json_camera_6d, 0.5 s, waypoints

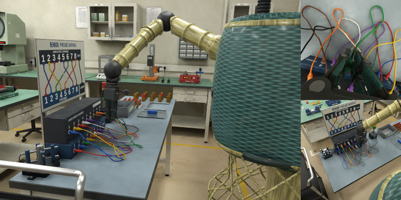R -200 78 1204, -7 97 23, -17 21 -96, 11. Base. Camera 492, 3 -97 -22
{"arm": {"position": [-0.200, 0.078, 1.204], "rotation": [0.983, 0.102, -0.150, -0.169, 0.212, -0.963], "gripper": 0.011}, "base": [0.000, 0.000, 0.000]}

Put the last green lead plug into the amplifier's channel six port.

{"arm": {"position": [-0.267, 0.083, 1.228], "rotation": [0.983, 0.111, -0.148, -0.169, 0.213, -0.962], "gripper": 0.000}, "base": [0.000, 0.000, 0.000]}
